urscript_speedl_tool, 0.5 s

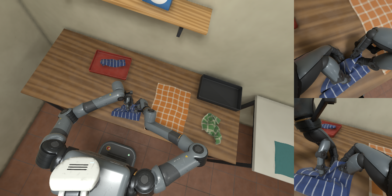R 39 1075 317, -48 88 3, 22 9 97, 0, tips 16 37 124, 24 50 125, 6 48 125, -14 42 56. L -10 1099 314, 20 64 -74, -27 -69 -67, 58, tips 16 -10 123, 27 -84 125, 6 -84 125, -13 -41 67. Base. Camera 1146, 11 94 33, 99 -11 0

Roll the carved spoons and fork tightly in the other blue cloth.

speedl(in_tool([-0.006, 0.003, 0.001, -0.36, 0.01, -0.16]), a=5) # right
rq_move(255) # right
set_thumb([0.000, 0.000, 0.000]) # right
set_index([0.000, 0.000, 0.000]) # right
set_middle([0.000, 0.000, 0.000]) # right
set_ring([0.000, 0.000, 0.000]) # right
speedl(in_tool([0.002, -0.006, -0.006, -0.02, -0.06, 0.04]), a=5) # left
rq_move(101) # left
set_thumb([0.000, 0.000, 0.000]) # left
set_index([0.000, 0.000, 0.000]) # left
set_middle([0.000, 0.000, 0.000]) # left
set_ring([0.000, 0.000, 0.000]) # left
set_base([0.000, 0.000, 0.000])
